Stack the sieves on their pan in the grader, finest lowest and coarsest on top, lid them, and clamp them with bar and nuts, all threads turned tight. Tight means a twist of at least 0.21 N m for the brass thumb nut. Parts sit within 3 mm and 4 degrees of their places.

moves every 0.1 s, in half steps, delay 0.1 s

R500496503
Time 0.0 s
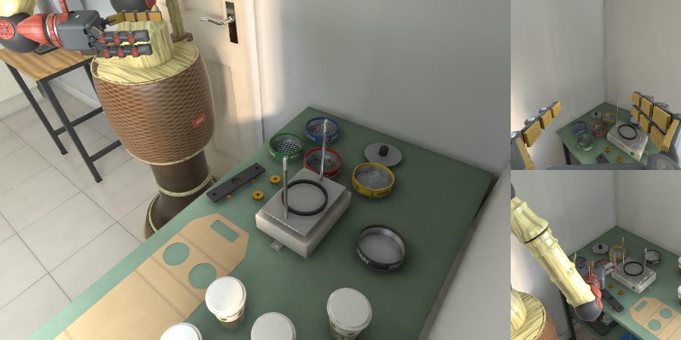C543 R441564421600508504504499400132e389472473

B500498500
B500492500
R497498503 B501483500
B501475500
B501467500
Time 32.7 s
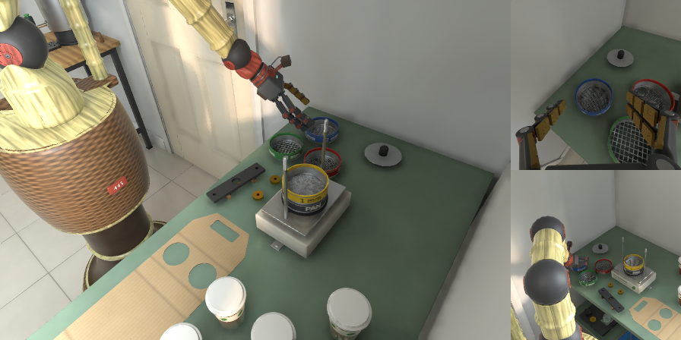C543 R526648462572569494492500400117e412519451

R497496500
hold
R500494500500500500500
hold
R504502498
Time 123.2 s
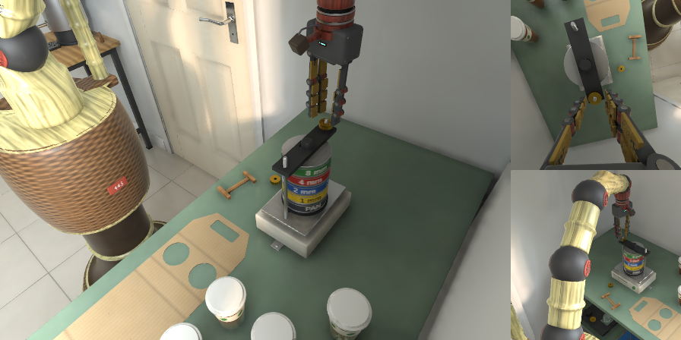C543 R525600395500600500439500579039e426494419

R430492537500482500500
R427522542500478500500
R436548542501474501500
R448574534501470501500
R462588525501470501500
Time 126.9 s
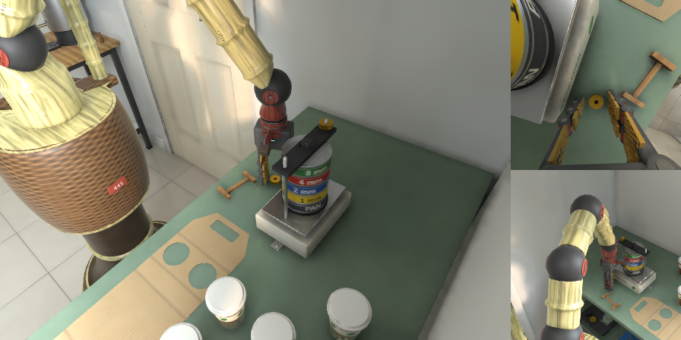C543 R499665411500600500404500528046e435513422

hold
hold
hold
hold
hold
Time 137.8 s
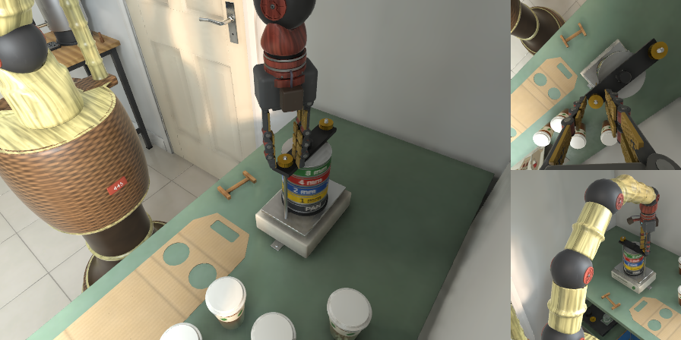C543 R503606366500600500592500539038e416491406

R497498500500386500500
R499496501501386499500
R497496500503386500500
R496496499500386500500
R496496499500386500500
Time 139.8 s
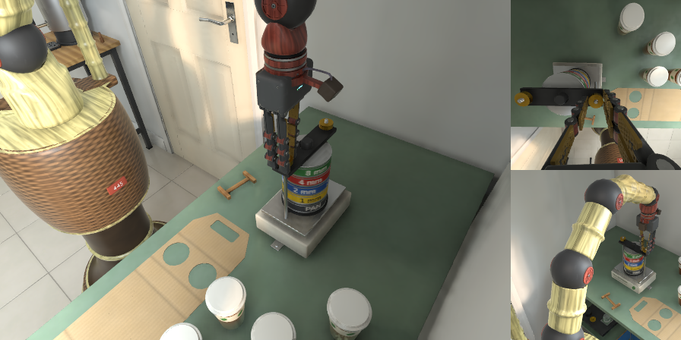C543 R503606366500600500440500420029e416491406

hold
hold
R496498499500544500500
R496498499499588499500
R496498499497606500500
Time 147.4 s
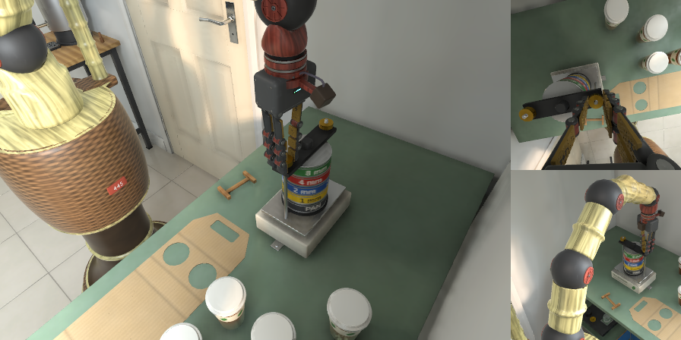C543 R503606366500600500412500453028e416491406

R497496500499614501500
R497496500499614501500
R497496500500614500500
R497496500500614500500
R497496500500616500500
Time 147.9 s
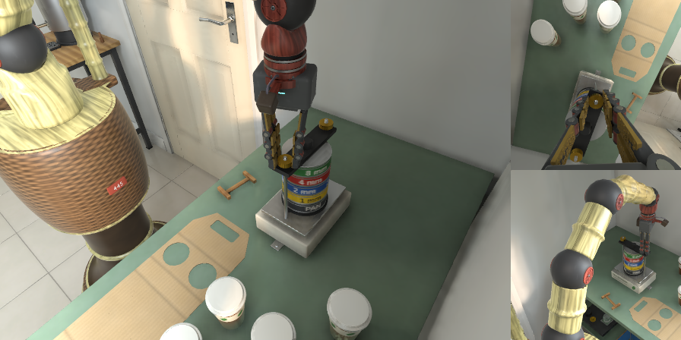C543 R503606366500600500410500544028e416491406

R497496500499616501500
R497496500499614501500
R497496500500614500500
R497496500499614499500
R497496500499614499500
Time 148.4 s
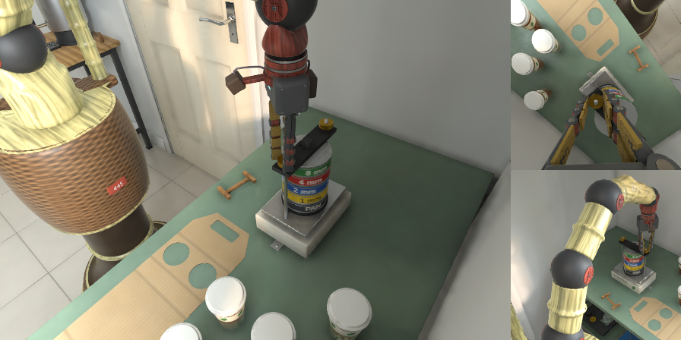C543 R503606365500600500503500600028e417492406

R497496500497614500500
R497496500499614501500
R497496500499614501500
R497496500499616499500
R497496500497616500500
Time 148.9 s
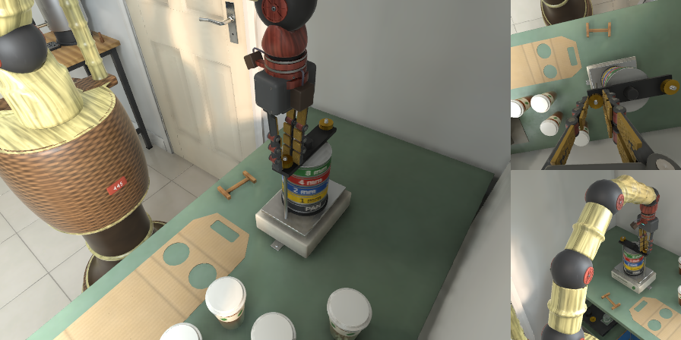C543 R503606365500600500583500556028e417492406

R497496500497614500500
R497496500500614500500
R497496500500614500500
R497496500500614500500
R497496500499614501500
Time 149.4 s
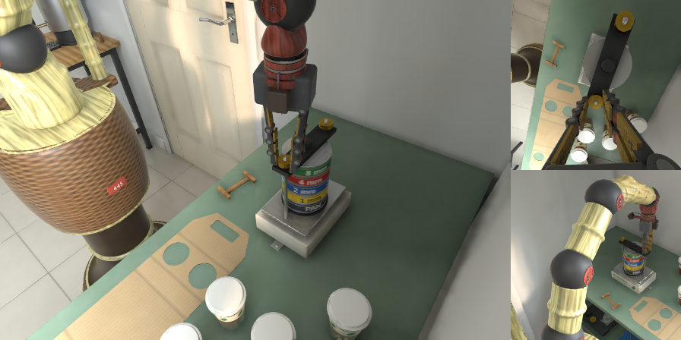C543 R503606366500600500590500457028e416492406

R497496500499616501500
R497496500497616500510
R497496500499614499500
R497496500499606499500
R497496500500568500500
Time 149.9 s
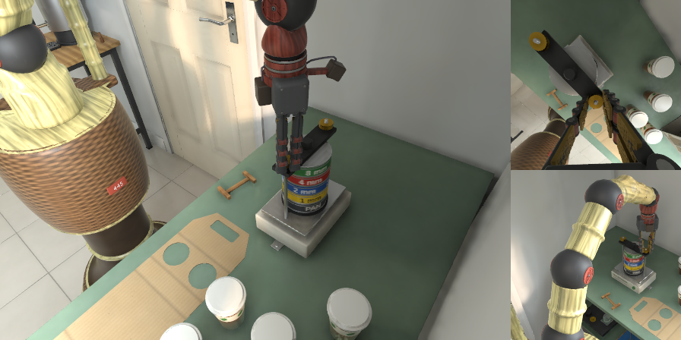C543 R503606366500600500497500400028e416492406

R497496500500526500500
hold
hold
hold
hold
R497498500500454500500
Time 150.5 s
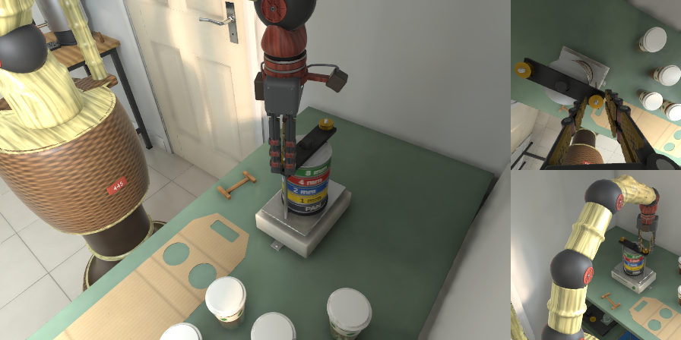C543 R503606366500600500477500403038e416492406

R497496500500406500500
R497496500501386499500
R496496499501386499500
R496496499501386499500
R496496499500386500500
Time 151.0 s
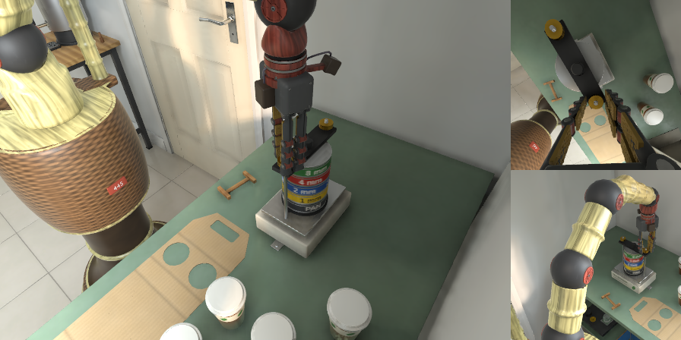C543 R503606366500600500549500413038e416492406

R497496500500386500500
R497498500501386501500
R497498500503386500500
R496496499501386499500
R496496499501386499500
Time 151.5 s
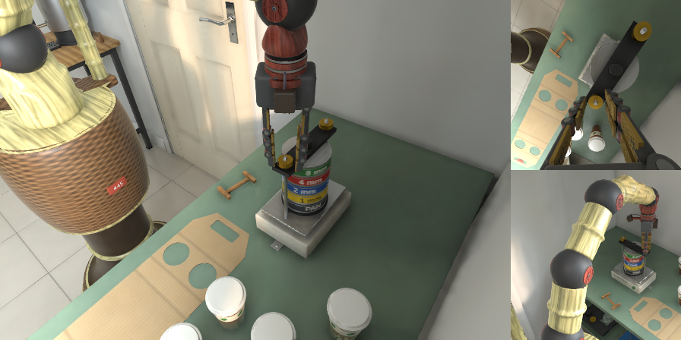C543 R503607366500600500600500509038e416492406

R496496499500386500500
R497496500500386500500
R497496500501386499500
R497496500503386500500
R496498499501386501500
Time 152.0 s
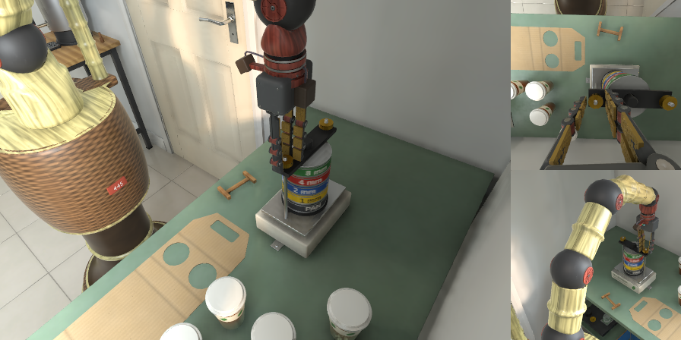C543 R503606366500600500542500591038e416492406

R499498499500384500500
R497496500501384499500
R497494500501386499500
R496496499501386499500
R496496499501386499500
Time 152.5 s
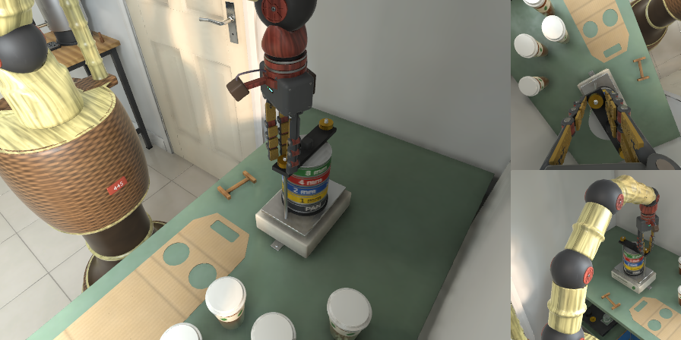C543 R503606366500600500451500587038e416492406

R497498500500386500500
R497496500500386500500
R497496500501386499500
R497496500501386499500
R496496499501386499479
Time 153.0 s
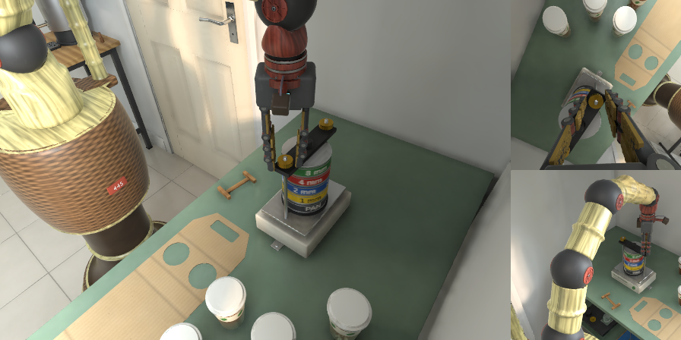C543 R503606365500600500400500491038e416492406

R497496500500386500500
R497496500500394500500
R497498500500432500500
R496496499501474499500
R496496499
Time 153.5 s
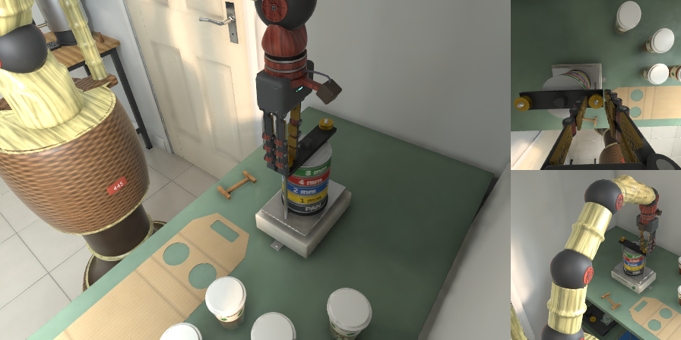C543 R503606366500600499438500422032e417492406

hold
hold
R497496500500500500500
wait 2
R497496500500546500500
R497496500500594500500
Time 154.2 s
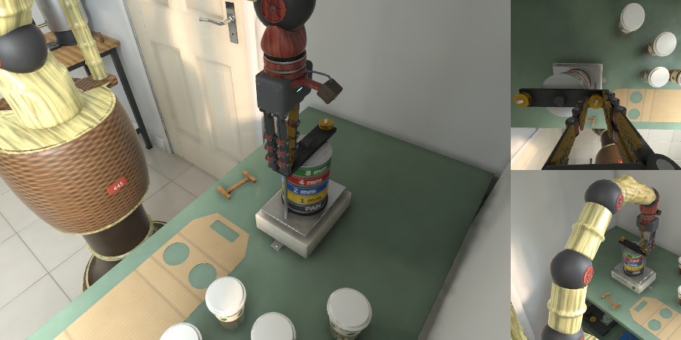C543 R503606365500600500439500420028e416492406

R497496500499614501500
R497496500499614501500
R497496500499614501500
R497496500499614501500
R497496500499614501500
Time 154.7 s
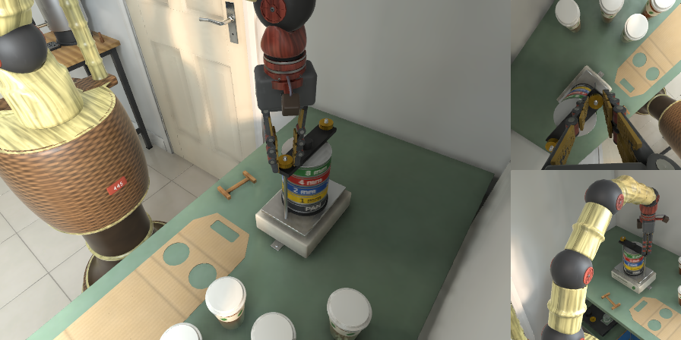C543 R503606365500600500400500503028e416492406

R497496500500614500500
R497496500500614500500
R497496500500616500500
R497496500500616500500
R497496500499614499500
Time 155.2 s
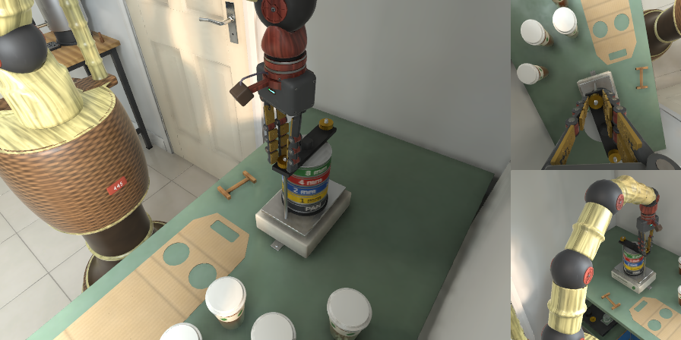C543 R503607365500600500453500588028e417492406

R497496500497614500500
R497496500499614501500
R497496500500614500500
R497496500499614499500
R497496500497616500500
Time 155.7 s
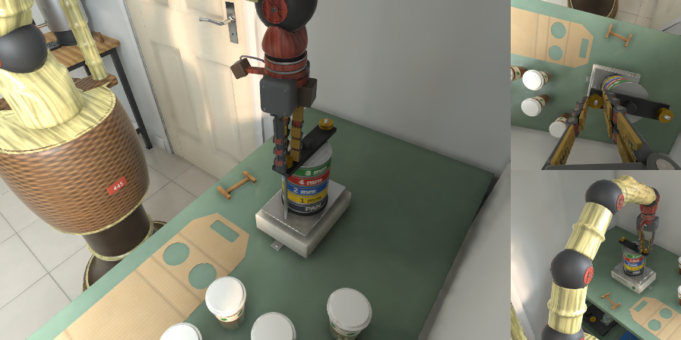C543 R503607366500600501561500579028e417492406

R497496500497616500500
R497496500499614501500
R497496500500614500500
R497496500500614500500
R497496500499614501500
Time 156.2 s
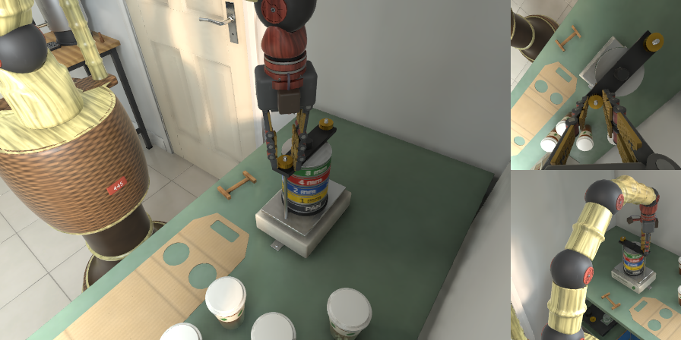C543 R503607366500600500599500486028e417492406

R497496500497614500500
R497496500497616500500
R497496500500616500500
R496496499500614500510
R496496499499614499500
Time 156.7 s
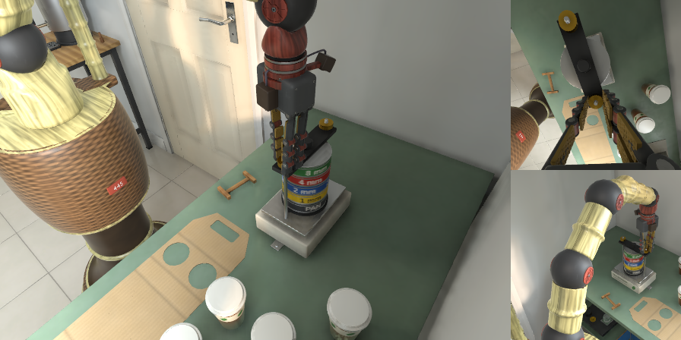C543 R503607366500600500547500412028e417492406

R496496499500606500500
R497496500500568500500
R497496500499526501500
hold
R497498500500500500500
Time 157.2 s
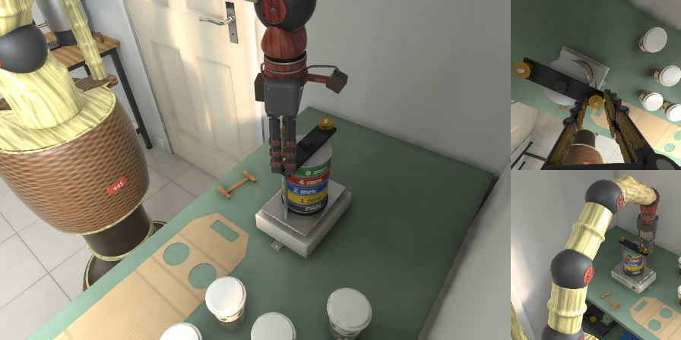C543 R503607366500600500477500403038e417492406

hold
R496496499
hold
hold
hold
R497496500500456500500
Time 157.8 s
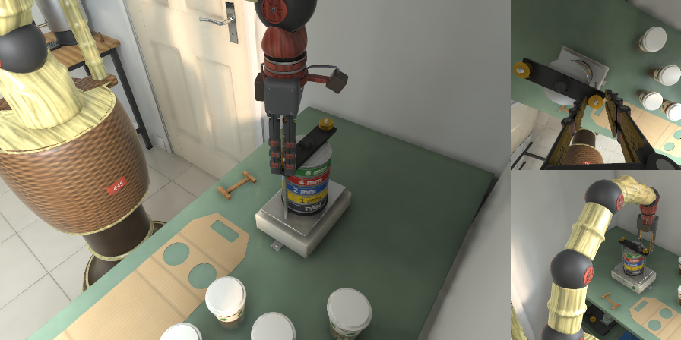C543 R503607365500600500477500403038e417492406

R497498500501412499500
R496498502501394499500
R494496500501394499500
R496494499500394500500
R497496497500394500500
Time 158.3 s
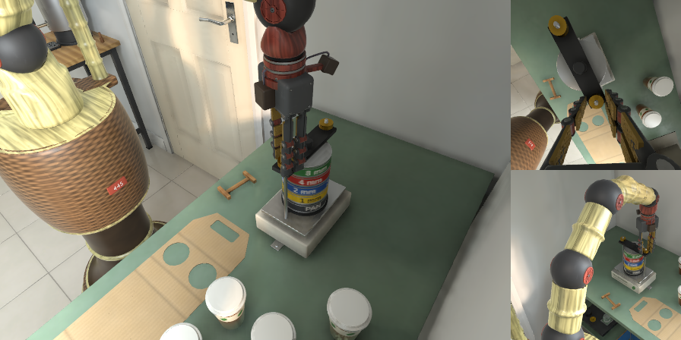C543 R503607366500600500561500421038e416492406

R499498499501394499500
R499498499503392500500
R496496499501392501500
R496496499500394500500
R497496500501394499500
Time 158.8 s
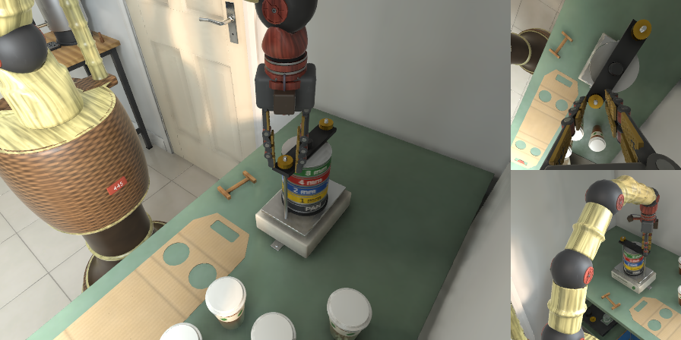C543 R503607365500600500600500497038e417492406

R497496500501394499500
R499496499501394499500
R499498499500394500500
R500498500500392500500
R499496501501392501500
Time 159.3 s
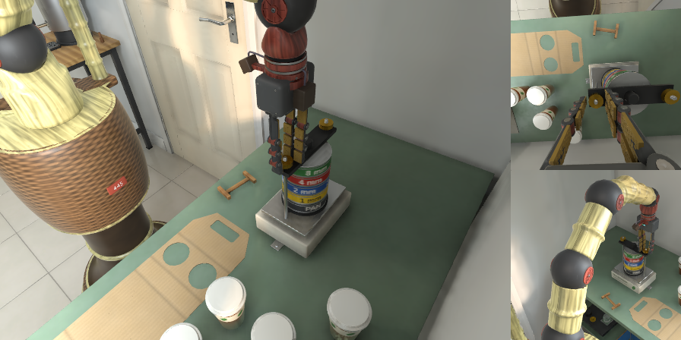C543 R503607365500600500550500586038e417492406

R497496503503394500500
R497496503501394499500
R496496502501394499500
R496496502501394499500
R496498502501394499500
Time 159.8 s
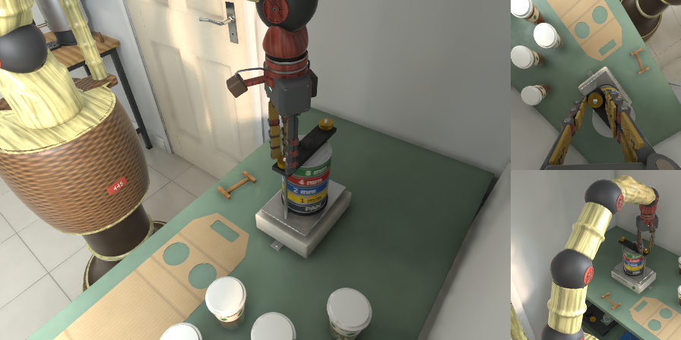C543 R503607366500600500457500590038e417492406

R496498502500392500500
R496496502500392500500
R496496502501394499500
R493496502501394499500
R493496502501394499500
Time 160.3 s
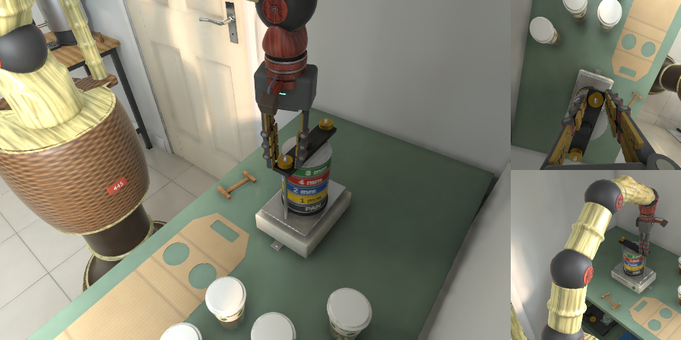C543 R503607366500600500403500524038e417492406

R494496500501394499500
R493496499500394500479
R494498497500392500500
R494498497501400499500
R494498497501436499500
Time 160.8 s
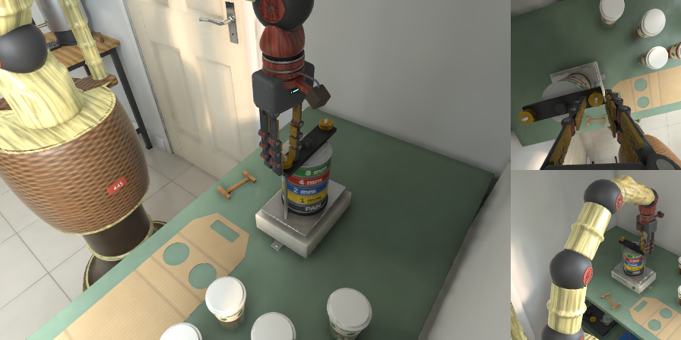C543 R502607366500600500426500433038e416491407

hold
hold
hold
R497496500
hold
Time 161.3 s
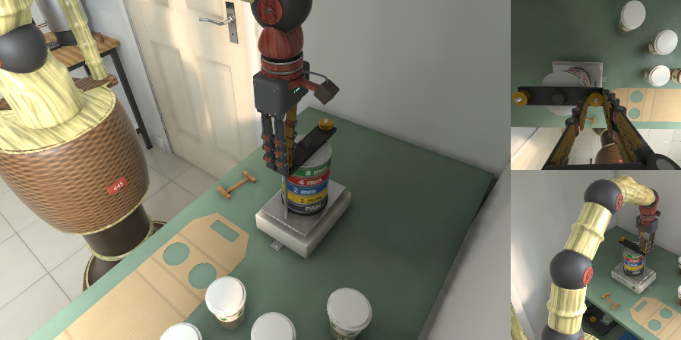C543 R502607366500600500439500420028e416491407

hold
R499496501499546501500
R500496503499590501500
R500496503499610501500
R500496503499612499500
R500496500497612500500
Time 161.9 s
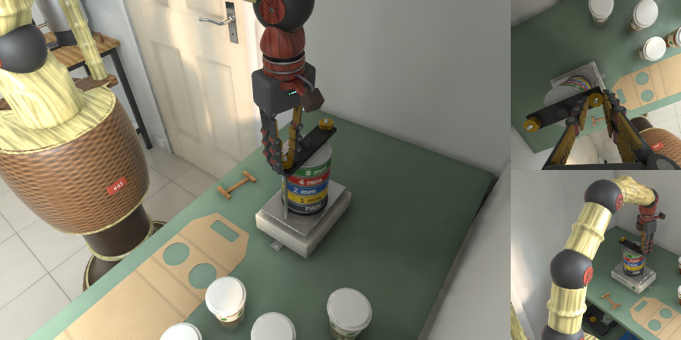C543 R503607367500600500408500461028e416491407

R500496500499612501500
R501496499500612500500
R500496497500612500500
R500496497500612500500
R500496497500614500500
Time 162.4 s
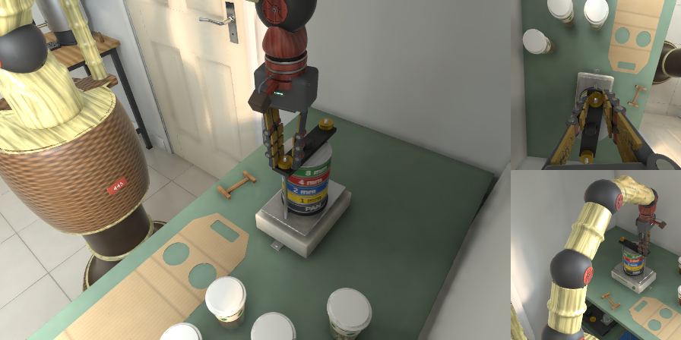C543 R504607366500600500419500559028e417492407

R498496496499614501500
R497496497499612501500
R496496496500612500500
R496496496500612500500
R494496497500612500500
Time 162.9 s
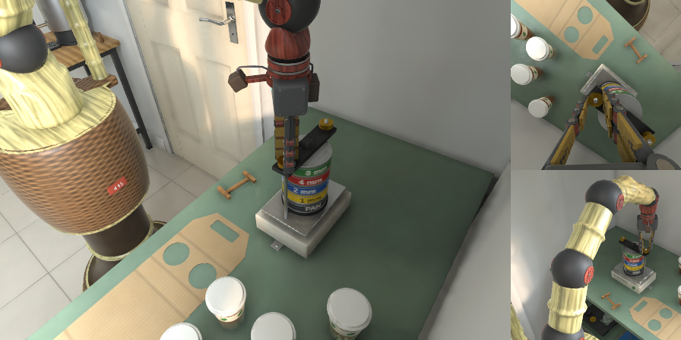C543 R504607365500600500519500598028e417492406

R494496497500612500500
R493496499497612500500
R493494499499610501500
R493494499500596500500
R493494502500582500500
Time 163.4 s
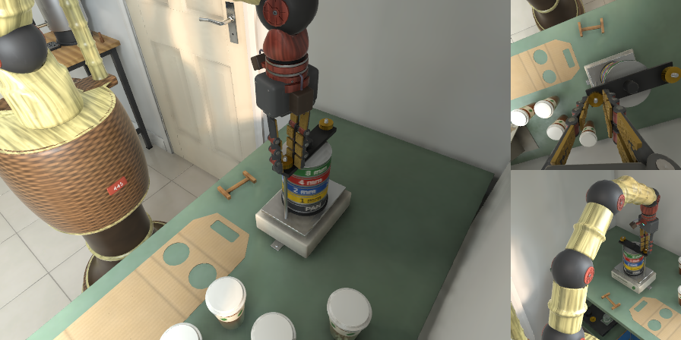C543 R503607364500600500593500537028e417492406

R493494502499574501500
R493494502499572501500
R493494502500572500500
R495494503500570500500
R495494503500554500500
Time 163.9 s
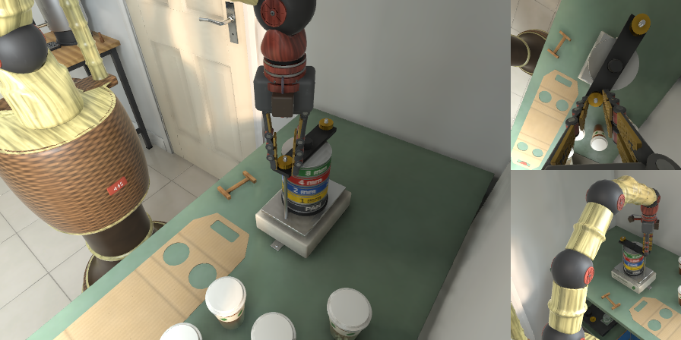C543 R503607364500600500596500472028e416492406

R496494504500536500500
R497494503500526500500
R497494503500526500500
R497494503501526499500
R497494503501524499500
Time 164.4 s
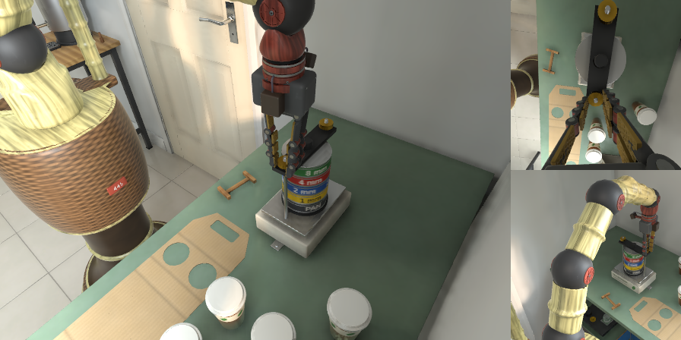C543 R502607364500600500584500446028e416492406

R497494503500516500500
hold
hold
R497496503501502499513
R497496500
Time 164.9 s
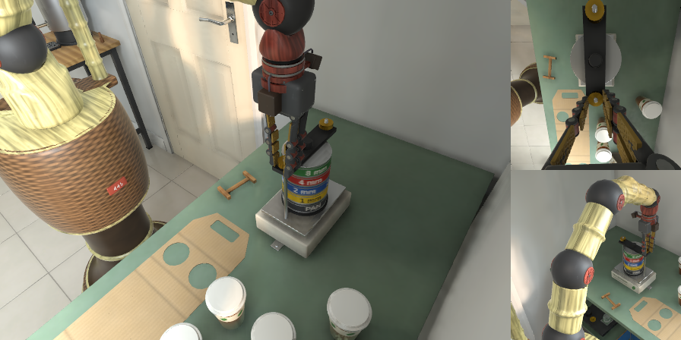C543 R502607364500600500578500437028e416492406

hold
hold
hold
hold
hold
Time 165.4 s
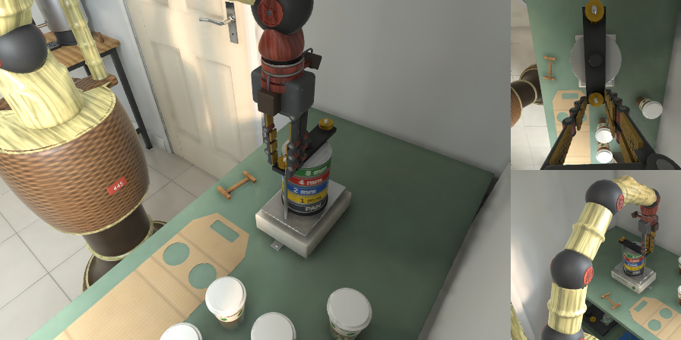C543 R502607365500600500577500437040e416492406

hold
R496496499
R496492499
R497478500500498500500
R500460503
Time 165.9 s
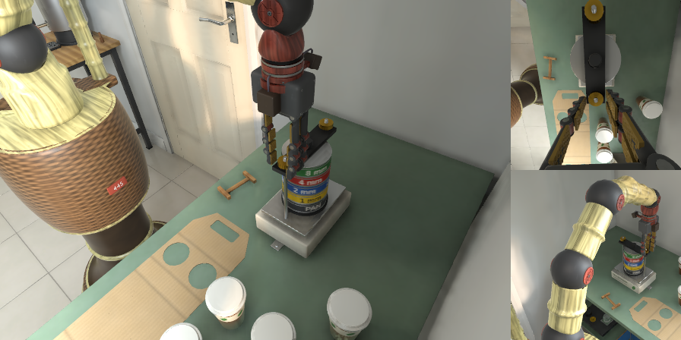C543 R502607364500600500577500437041e416491406

R506448514500492500500
R519446527500484500500
R537454546500476500500
R550468561500472500500
R556484569500468500500
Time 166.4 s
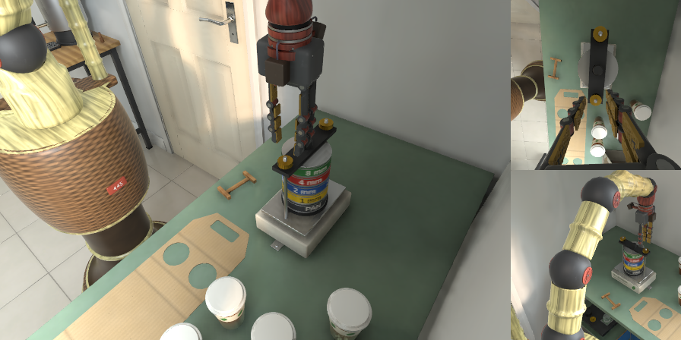C543 R508595372500600500585500448041e417490411

R558494570500466500500
R556506569501466499500
R552516565501468499500
R540532552501474499500
R525544535501482499500
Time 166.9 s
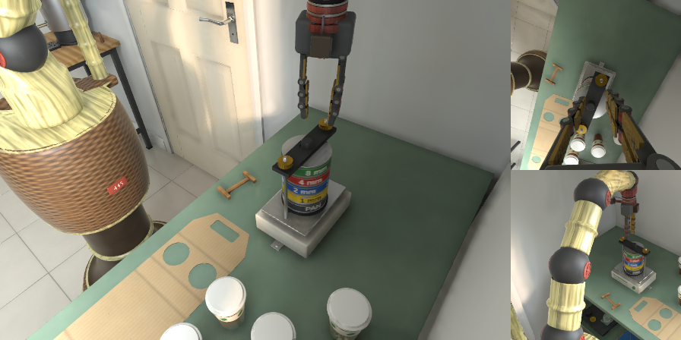C543 R524597390500600499597500475041e427496417

R509546516501490499500
R500538503
R496520499
hold
hold
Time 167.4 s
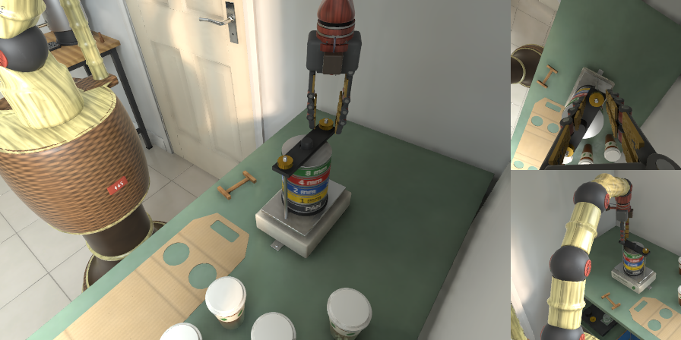C543 R526607393500600500598500482041e430500417

R497496500
R497498500500494500500
R499498499500460500500
R501496499500426500500
R501496499500408500500
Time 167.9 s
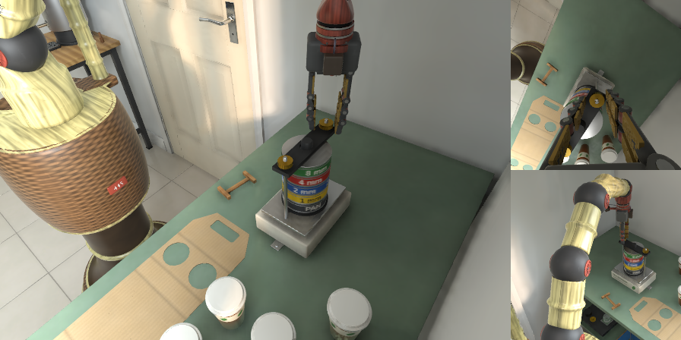C543 R526607393500600500600500493041e430500417

R500496500503404500500
R500496500503404500500
R500494500500404500500
R499494501500404500500
R500494503501404499500
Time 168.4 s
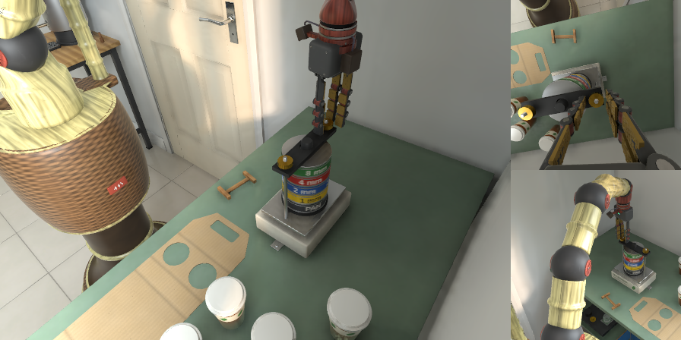C543 R528607393500600500564500577041e431501417

R500496503501404499500
R497496503500404500500
R497496503500404500500
R497496503500404500500
R496496504503404500500
